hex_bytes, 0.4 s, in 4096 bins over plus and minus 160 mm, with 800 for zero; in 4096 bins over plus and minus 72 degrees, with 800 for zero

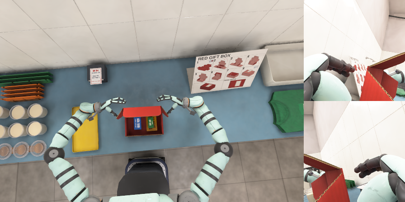R 61 997 185, -84 27 -47, -54 -46 71, 81, tips 13 -11 103, 18 89 104, 3 90 105. L -186 999 171, 89 26 -38, -46 46 -76, 81, tips 13 11 103, 18 -88 105, 3 -90 105. Base. Camera 1990, 0 98 21, 100 0 0

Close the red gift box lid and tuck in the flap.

80080080080080080000080282A7FC8008008008008008008077FD810800800800000800800800800800800800800800800800800
